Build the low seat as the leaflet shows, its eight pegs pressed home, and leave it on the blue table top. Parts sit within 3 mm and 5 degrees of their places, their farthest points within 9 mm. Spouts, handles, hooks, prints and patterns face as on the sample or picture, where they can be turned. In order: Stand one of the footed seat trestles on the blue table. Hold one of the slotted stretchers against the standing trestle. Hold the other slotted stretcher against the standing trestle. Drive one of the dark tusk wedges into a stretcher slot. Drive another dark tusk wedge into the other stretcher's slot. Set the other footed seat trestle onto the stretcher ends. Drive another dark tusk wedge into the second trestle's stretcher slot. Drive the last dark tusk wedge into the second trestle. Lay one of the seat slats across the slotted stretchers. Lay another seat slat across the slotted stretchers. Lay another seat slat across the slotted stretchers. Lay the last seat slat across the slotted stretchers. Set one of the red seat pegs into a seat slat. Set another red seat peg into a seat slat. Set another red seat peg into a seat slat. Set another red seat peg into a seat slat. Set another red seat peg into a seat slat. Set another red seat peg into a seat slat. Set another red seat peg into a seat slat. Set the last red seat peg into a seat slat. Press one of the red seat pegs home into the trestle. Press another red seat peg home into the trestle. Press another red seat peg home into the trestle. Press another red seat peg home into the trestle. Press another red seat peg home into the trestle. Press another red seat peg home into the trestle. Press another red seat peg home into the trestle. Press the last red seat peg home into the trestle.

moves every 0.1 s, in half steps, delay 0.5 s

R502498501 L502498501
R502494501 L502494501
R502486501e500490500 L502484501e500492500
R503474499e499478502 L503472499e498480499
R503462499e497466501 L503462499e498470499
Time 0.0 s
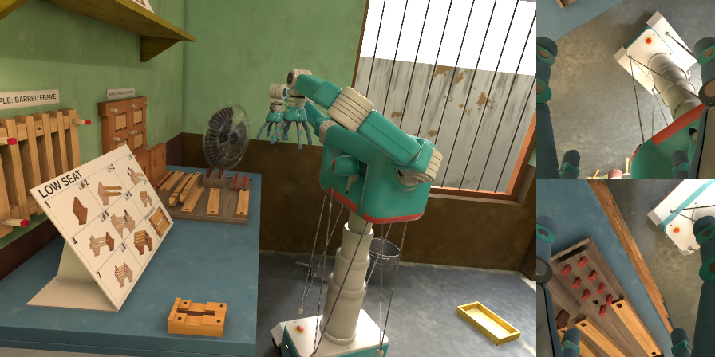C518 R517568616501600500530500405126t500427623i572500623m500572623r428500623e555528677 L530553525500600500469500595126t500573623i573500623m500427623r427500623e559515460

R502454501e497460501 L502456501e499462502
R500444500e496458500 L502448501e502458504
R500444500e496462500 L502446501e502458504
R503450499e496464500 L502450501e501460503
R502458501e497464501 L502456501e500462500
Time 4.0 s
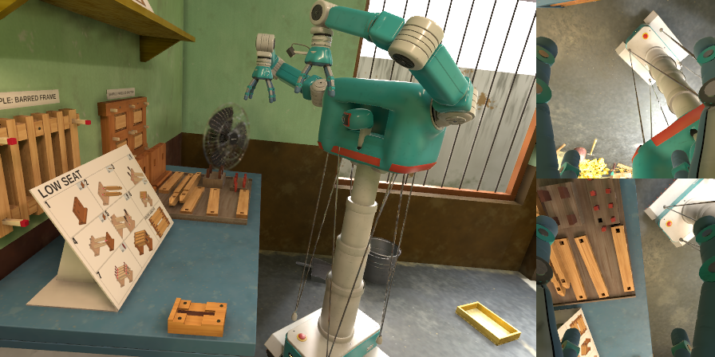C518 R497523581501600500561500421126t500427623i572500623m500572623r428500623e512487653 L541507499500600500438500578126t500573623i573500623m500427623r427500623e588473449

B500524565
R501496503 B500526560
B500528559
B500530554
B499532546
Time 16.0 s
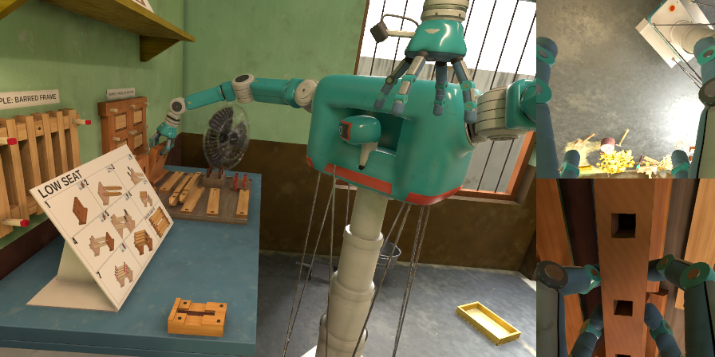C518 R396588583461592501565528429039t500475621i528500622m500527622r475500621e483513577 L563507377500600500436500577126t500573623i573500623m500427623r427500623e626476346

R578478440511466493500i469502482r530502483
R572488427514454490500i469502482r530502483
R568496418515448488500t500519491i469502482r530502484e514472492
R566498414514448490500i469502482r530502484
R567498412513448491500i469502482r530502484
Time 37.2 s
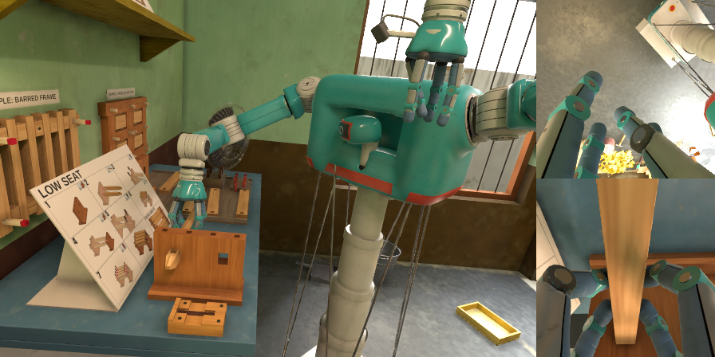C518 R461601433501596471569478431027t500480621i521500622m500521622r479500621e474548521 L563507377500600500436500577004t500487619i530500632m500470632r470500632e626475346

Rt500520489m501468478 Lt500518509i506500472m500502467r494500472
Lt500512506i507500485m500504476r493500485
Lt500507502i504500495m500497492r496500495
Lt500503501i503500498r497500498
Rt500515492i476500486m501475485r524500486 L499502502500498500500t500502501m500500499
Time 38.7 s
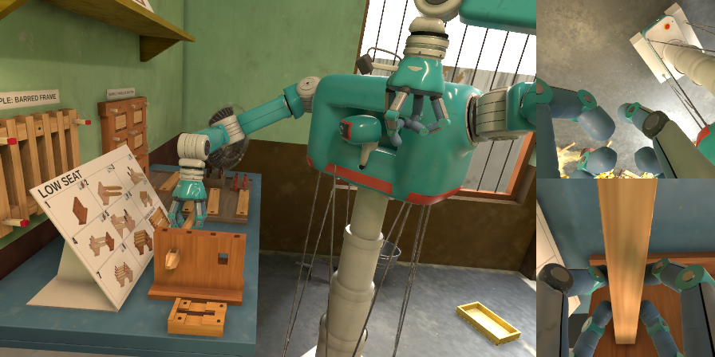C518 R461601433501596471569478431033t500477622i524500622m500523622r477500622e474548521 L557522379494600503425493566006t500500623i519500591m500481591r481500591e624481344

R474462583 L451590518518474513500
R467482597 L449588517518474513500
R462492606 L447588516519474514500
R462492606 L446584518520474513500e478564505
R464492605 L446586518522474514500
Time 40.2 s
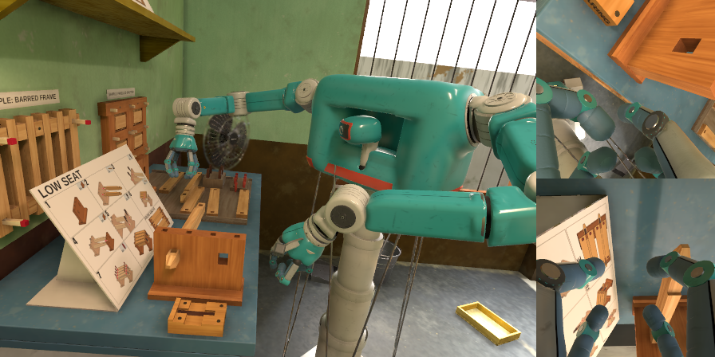C518 R442584492501596470569478431048t500469623i531500623m500531623r469500623e479526570 L513596393449578536414450487006t500500623i519500591m500481591r481500591e606536348

R490516595
R491518596
R493520602
R494522603e526504523 L502498501
R496524604
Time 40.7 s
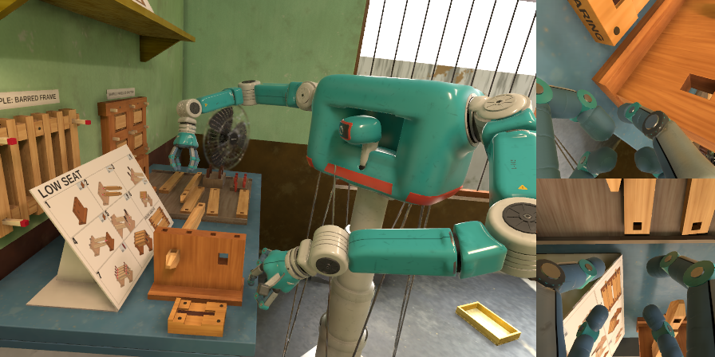C518 R437587520501595470569478431048t500469623i531500623m500531623r469500623e489516583 L505608396440568541420448469006t500500623i519500591m500481591r481500591e604549355

R497528607500498500500
R496526604
R498522589
R498516570
R500508538
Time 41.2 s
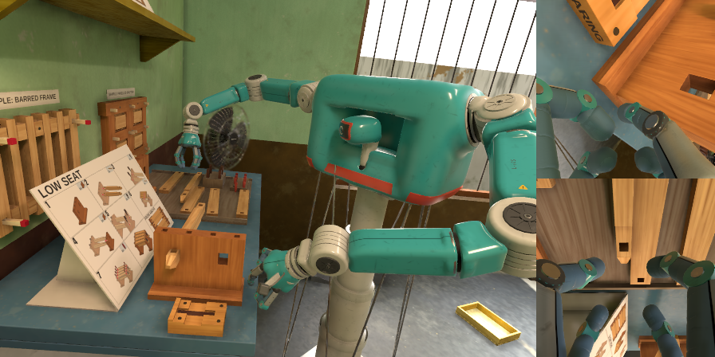C518 R435593547501595470569478431048t500469623i531500623m500531623r469500623e496512589 L505608395440568541420448469006t500500623i519500591m500481591r481500591e604548355

hold
hold
hold
hold
hold
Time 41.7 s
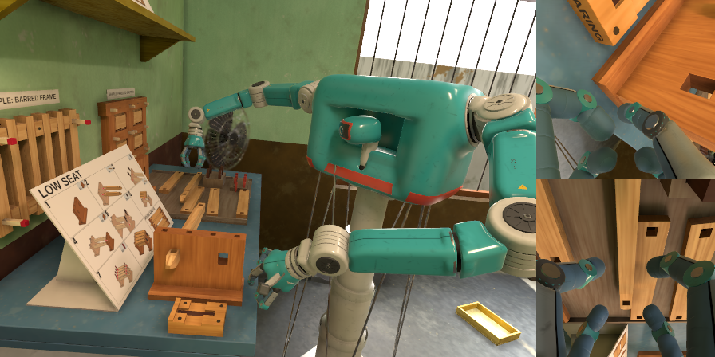C518 R435600573502595470570477432048t500469623i531500623m500531623r469500623e500518592 L505608396440568541420448469006t500500623i519500591m500481591r481500591e604548355

hold
R500498500
hold
hold
R502530494499500502500
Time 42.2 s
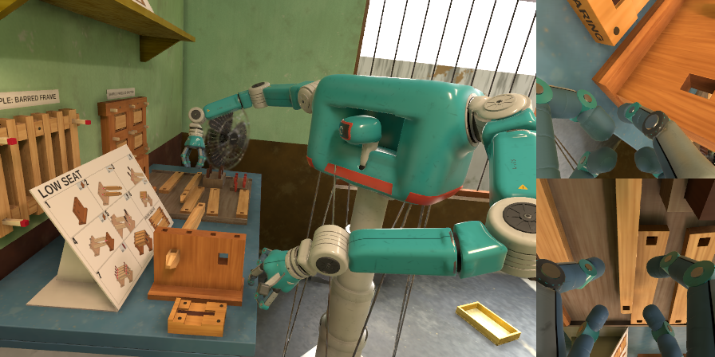C518 R435600574502595470570477432048t500469623i531500623m500531623r469500623e500518592 L505608396440568541420448469006t500500623i519500591m500481591r481500591e604548355

R503560488
R503566488
R503554492500502500500t500503500i496500500m500496500r503500500
R503546495t500511500i489500500m500488500r511500500
R502538501t500511500i489500500m500488500r511500500
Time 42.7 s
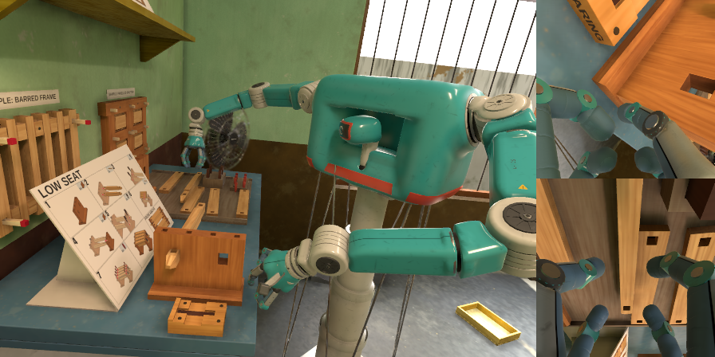C518 R435600574502595470570477432048t500469623i531500623m500531623r469500623e500519592 L505608396440568541420448469006t500500623i519500591m500481591r481500591e604548355

R501522503t500511500i489500500m500489500r511500500
Rt500504498i492500497m500491496r508500497
Rt500512493i481500490m500479488r518500490
Rt500520487i470500480m500468478r529500480
Rt500522487i469500479m500468478r530500479
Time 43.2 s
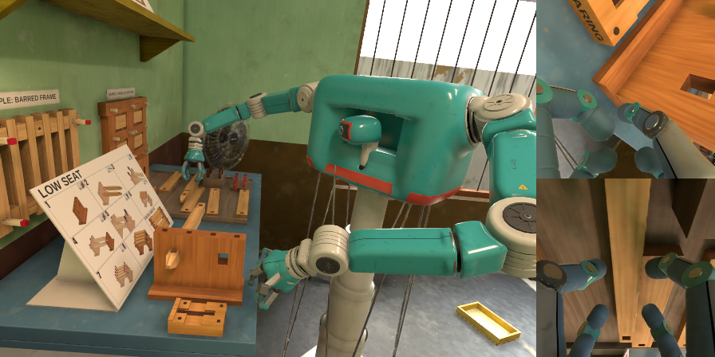C518 R435616571501595470569477432042t500472623i528500623m500528623r472500623e499530589 L505608396440568541420448469006t500500623i519500591m500481591r481500591e604548355

Rt500521487i469500479m500468477r531500479
R500492500t500521487m500467477 L499500502
R500466500 L491512506
R500434500 L485524512
R502408501 L482530517
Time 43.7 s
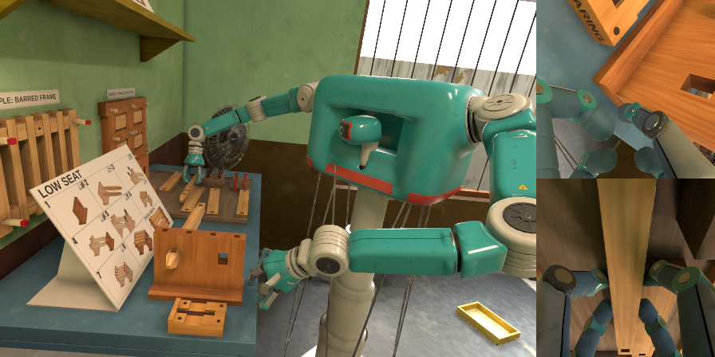C518 R435619571501595470570477432027t500480622i521500622m500520622r479500622e498533588 L505608396440568541420448469006t500500623i519500591m500481591r481500591e604548355

R504398498e513422520 L483532515
R509408475 L483532515
R516430449 L485528512499500502500
R523454422 L490520508
R529468405 L495512504
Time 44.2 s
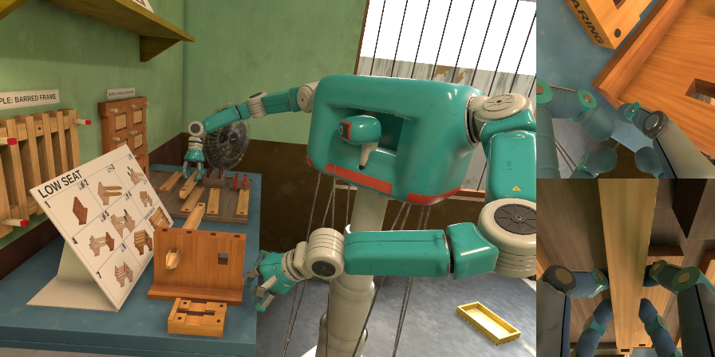C518 R435612571501595470569478432026t500480621i521500622m500520622r479500622e499527590 L503611397440568541420448469006t500500623i519500591m500481591r481500591e602550358

R532474400 L497508501
R531476399 L499506502
R532478400 L502506501
R531478402
R534480401
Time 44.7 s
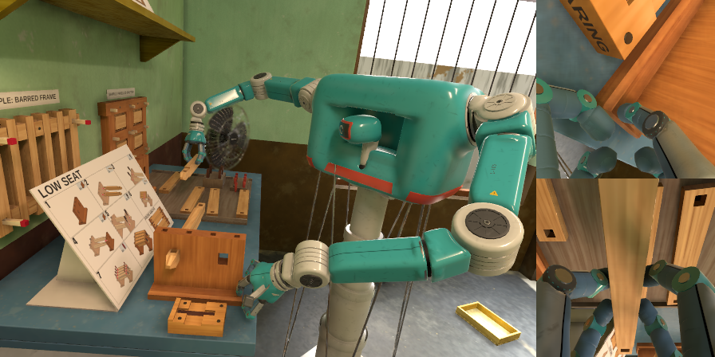C518 R438592561500595470569478431026t500480621i521500622m500520622r479500622e500508593 L498620400439568541420448469006t500500623i519500591m500481591r481500591e597555364

R536482402
R541486405
R545488406
R550490406498500499500
R551492407
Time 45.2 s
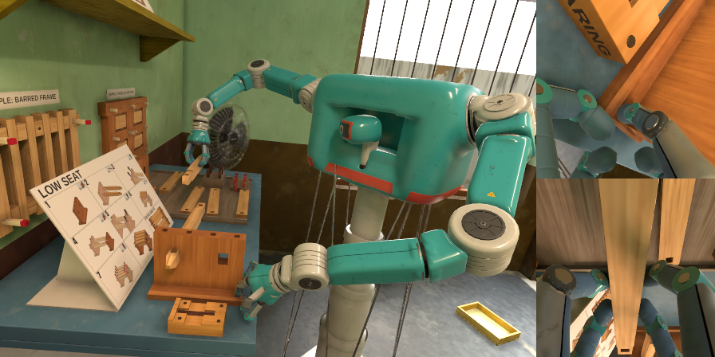C518 R446586534500595470569478431026t500480621i521500622m500520622r479500622e495497587 L498620401439568541421447469005t500500623i519500591m500481591r481500591e597556365

R556496408 Lt500499500
R558498411
R562500414
R563502415 Lt500499499
R563504415499500497500 Lt500498499
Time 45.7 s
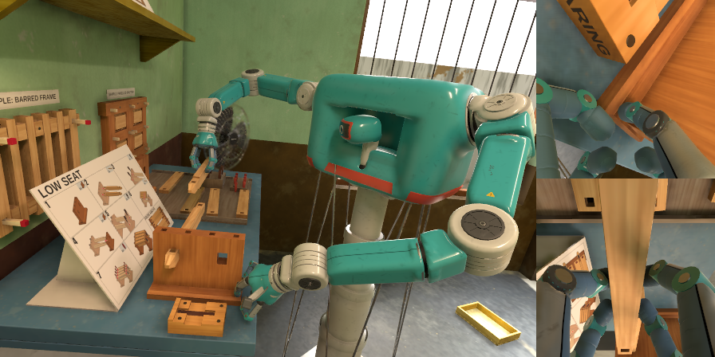C518 R457583507501595469570477432026t500480621i521500622m500520622r479500622e490508584 L498621401439567541421447469007t500501624i519500591m500481591r481500591e596556365

R564506417
R556516426
R548526438t500520488i468500478
R533538459
R518548478
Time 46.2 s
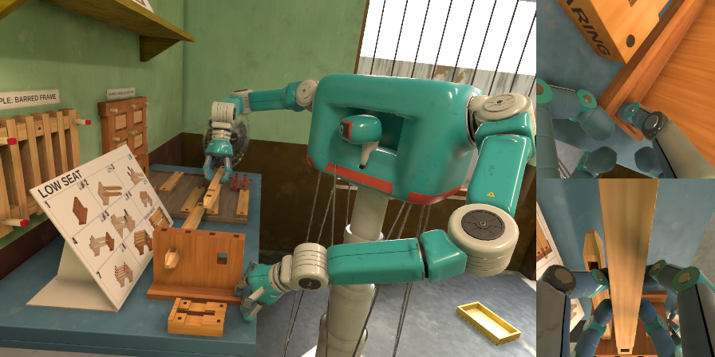C518 R474583482500595469570477432026t500480621i521500622m500520622r479500622e481528571 L498621401439567541421447469007t500501624i519500591m500481591r481500591e596556365

R508554491 Lt500498499
R502552497
R500532500
hold
hold
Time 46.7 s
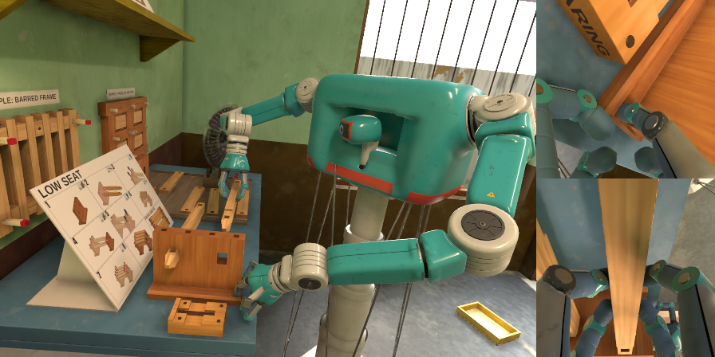C518 R487589463501595469570477432026t500480621i521500622m500520622r479500622e477544552 L498621401439567541421447469006t500500624i519500591m500481591r481500591e596556365

hold
R497496489 L503504499
R498496477 L503502499t500497498
R499498468
R499498464
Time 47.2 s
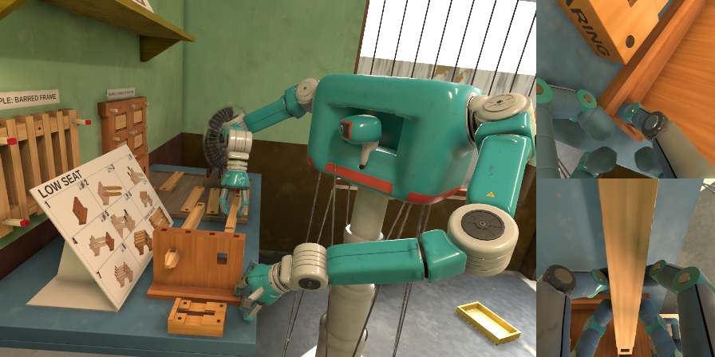C518 R489600462502595468570476432026t500480621i521500622m500520622r479500622e480550551 L498621401439567541421447469006t500500624i519500591m500481591r481500591e596556365

R500496462
R500496462
R502498463
R502496463
R500496462
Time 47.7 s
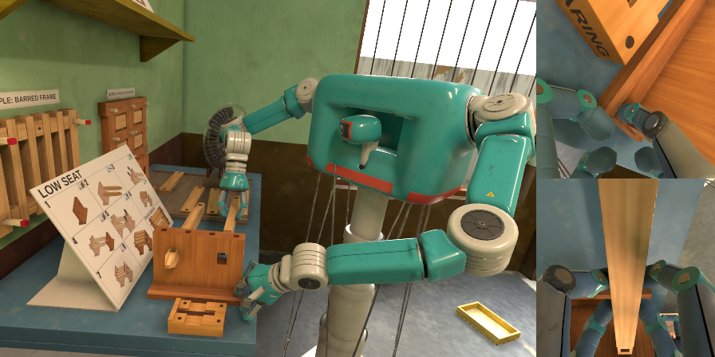C518 R488600457502595469570476433026t500480621i521500622m500520622r479500622e479552547 L497621401439568541421447469006t500500623i519500591m500481591r481500591e596556365

R500496462
R502498463
R501498465
R501498479
R502496494502500501500
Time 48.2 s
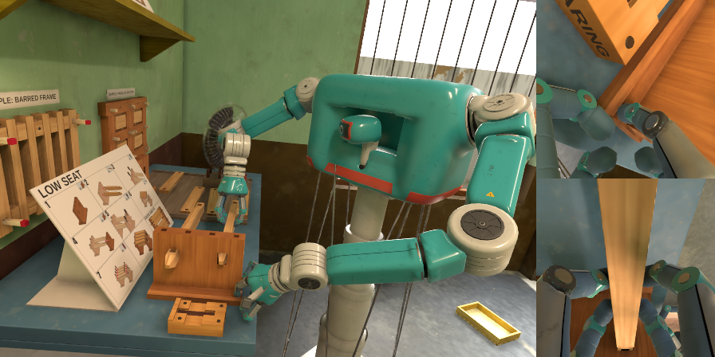C518 R488600446501595469570477433026t500480621i521500622m500520622r479500622e478554536 L497621401439568541421447469006t500500623i519500591m500481591r481500591e596556365

hold
hold
Rt500515492i475501485m500474484r525501485 Lt500498499
Rt500505498i491500496m500490496r509500496
R501498498t500499500i501500500m500501500r499500500
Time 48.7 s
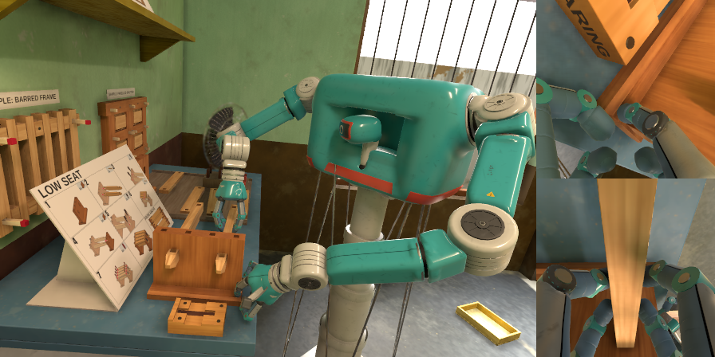C518 R488600439501595469570477433026t500480621i521500622m500520622r479500622e478555527 L498621401439568541421447469006t500500623i519500591m500481591r481500591e596556365

Rt500498500i502500500m500502500r498500500
Rt500497500i503500500m500503500r497500500
R500490500t500497500i503500500m500504500r496500500
R500462507t500492500i507500500m500509500r492500500
R500434512t500493501m500509500r492500501
R500426514m500506500r494500501
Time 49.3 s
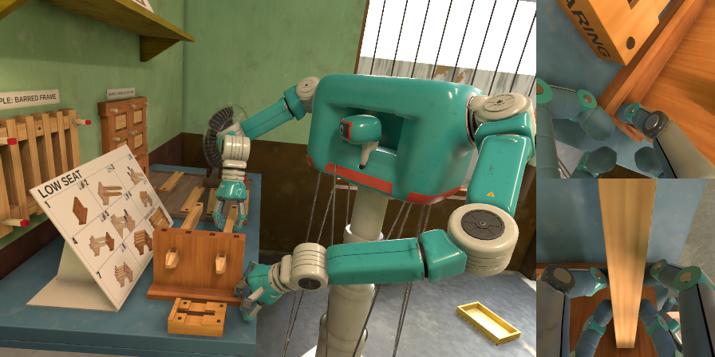C518 R488600439501595469570478432030t500478622i523500622m500522623r478500622e478555527 L498621400439568541421447469006t500500623i519500591m500481591r481500591e596556365

R500434514
R500460507
R501484503
Rm500499500
hold
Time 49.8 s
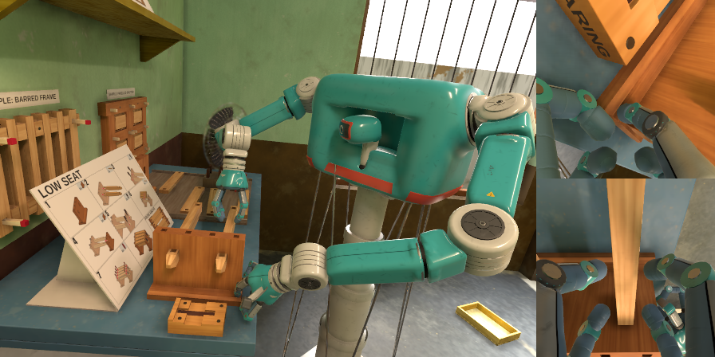C518 R488591440501595469570477432047t500470622i529500623m500531623r470500623e476552527 L498621400439568541421447469006t500500623i519500591m500481591r481500591e596556365

hold
Rt500498501i503500501m500501501r498500501
Rt500490503i512500502m500509503r484500503
Rt500479504i533500503m500524504r462500500
Rt500468501i553500492m500535501r451500493
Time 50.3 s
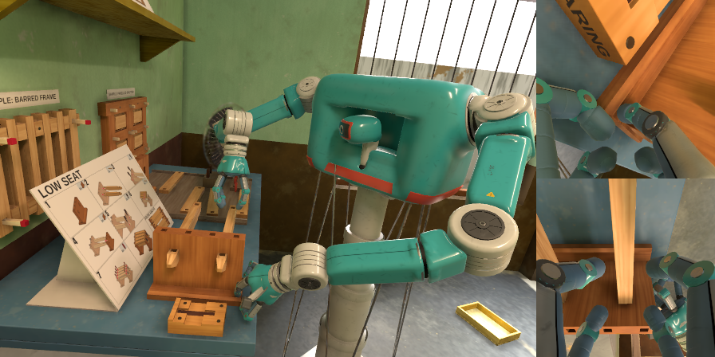C518 R488584441501595469570477432049t500469623i531500623m500532623r469500623e474549527 L498621401439568541421447469006t500500623i519500591m500481591r481500591e596556365

Rt500470498i548500488m500533497r456500488 Lt500498500
Ri532500487r467500484
Rt500488497r484500490
Ri510500492r490500492 Lt500499499
Rt500497499i506500495
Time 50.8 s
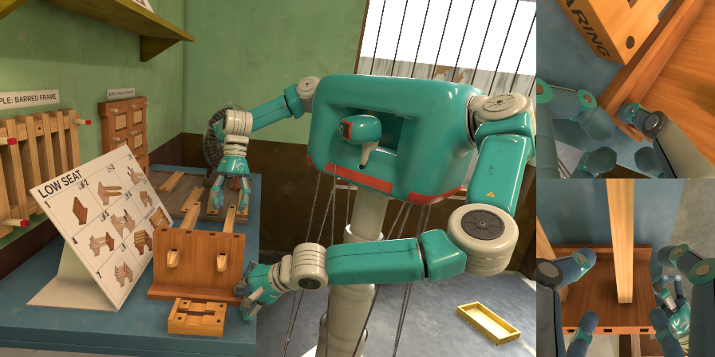C518 R488584441501595469570477432076t500455627i550500627m500545627r446500626e474549527 L498621401439568541421447469006t500500623i519500591m500481591r481500591e596556365

R495496511t500508500m500493500r496500497
R481490538t500513500m500488500
R467486564t500512500i502500498m500488500 Lt500499499
R458482585t500509499m500489499e495466594
R454480596t500506500m500489500e501456607
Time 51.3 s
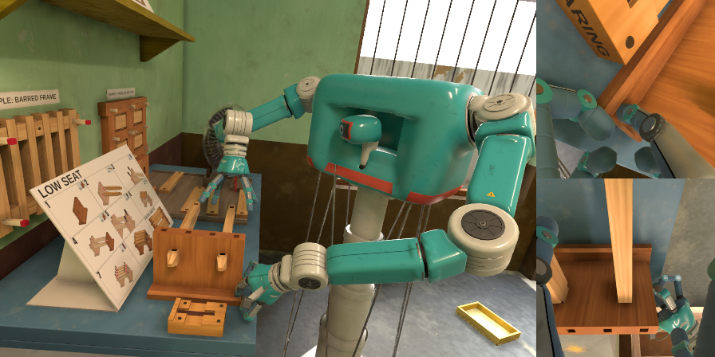C518 R488584441501595469570477432126t500427623i592500612m500572623r407500610e474549527 L498620401439568541421447469005t500499623i519500591m500481591r481500591e596556365

R453480598t500505500m500488500
R453480598t500505500m500488500
R457482598t500506500m500488500
R460486598t500508500m500488500
R464490598t500508500m500488500
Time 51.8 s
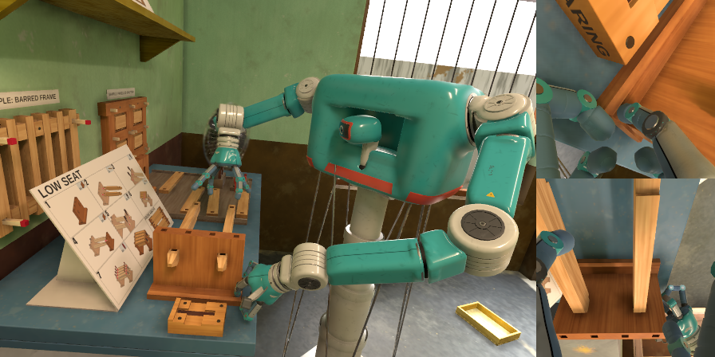C518 R480581456501595469570477432102t500442623i594500610m500557623r403500608e473544541 L498621401439568541421447469006t500500623i519500591m500481591r481500591e596556365

R465492601t500508500m500488500
R470496600t500508500m500488500 Lt500499500
R474498594t500510500m500488500
R480500580500498500500t500512500m500488500e537410535
R486502567502496501500t500512500m500494500e529414521
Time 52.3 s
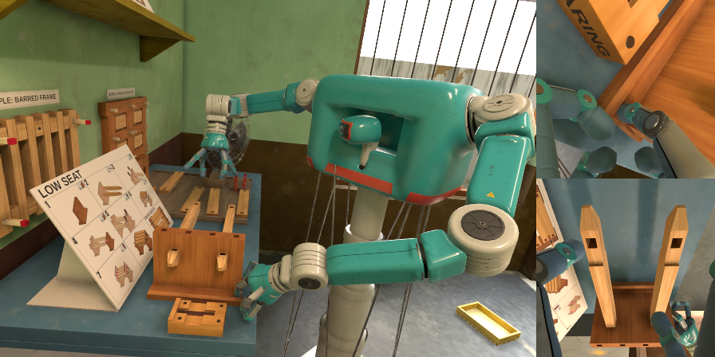C518 R467577483501595469570477432076t500451623i594500611m500540623r403500608e479530569 L498621401439568541421447469006t500500623i519500591m500481591r481500591e596556365

R488504564503494502500t500513500m500494500e527456517
R486506579507486504500t500513500e542518538
R488510599510476506500t500504499m500493498r501500501 Lt500499499
R489514607512472507500t500511495i500500499m500481491r503500502
R493514602514470509500t500504498i502500498m500495498r501500500
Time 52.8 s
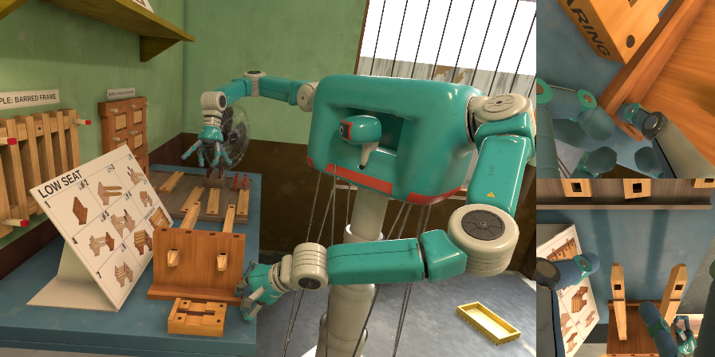C518 R460577508501595469570477433044t500466623i594500611m500524623r403500608e492507586 L498620401439568541421447469006t500500624i519500591m500481591r481500591e596556365

R495516601514470509500t500510497i500500499m500490496r502500502
R499522603513470506500t500498503i504500497m500510505r498500498
R503526604513470506500t500499501i503500497m500503501r499500500e543506525 Lt500498499
R506526603513468506500t500496503i504500496m500509504r499500499e545518522
R509526602513468506500t500498501e551536520
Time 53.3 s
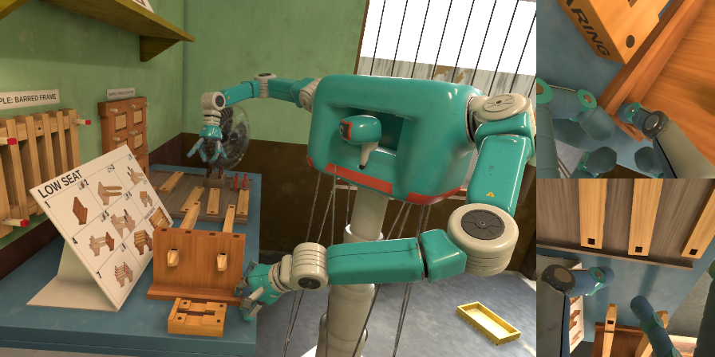C518 R457580533501597476582486445017t500481621i593500611m500511620r405500610e503508595 L498621401439568541421447469006t500500623i519500591m500481591r481500591e596556365

R510530603514470504500i502500498e547542515
R512534605512470503500e546536513
R513532600513470501500i502500498
R509524584511474502500i502500498m500501500e529516506
R507518564509480501500i502500498e522526502
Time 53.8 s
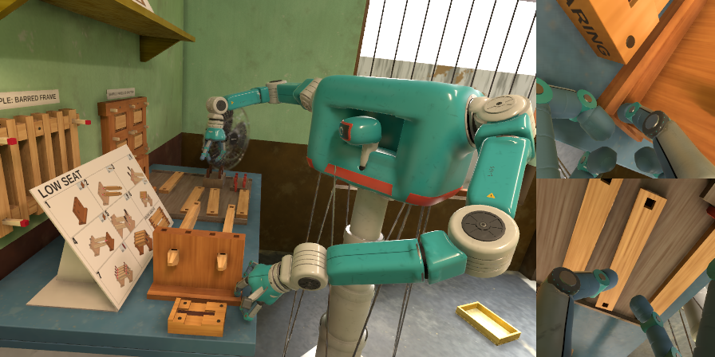C518 R458587561501599488595496470020t500482623i593500612m500516622r405500609e516514602 L498621401439568541421447469006t500500623i519500591m500481591r481500591e596556365

R505510534e516522501
hold
Ri504500497
hold
hold
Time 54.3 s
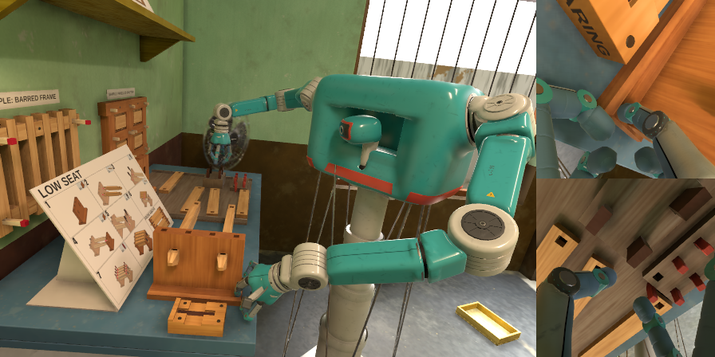C518 R462595587501600499600499495024t500481623i591500613m500519623r404500608e527522605 L498621401439568541421447469006t500500623i519500591m500481591r481500591e596556365

R500498500i503500497
R500500500500498500500i503500497
R501518498i503500497
R500536496i502500498
R499540497 Lt500498499
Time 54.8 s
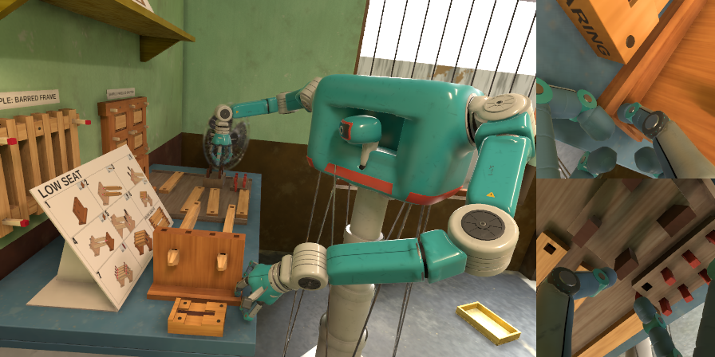C518 R462596589501600500600499498025t500481623i592500612m500519623r404500608e529524605 L498621401439568541421447469006t500500623i519500591m500481591r481500591e596556365

R500534500t500504500i504500497m500495500
R502528501t500505500m500494500
R502524501t500505500
R500514500t500505500m500494500
Rt500505500m500494500
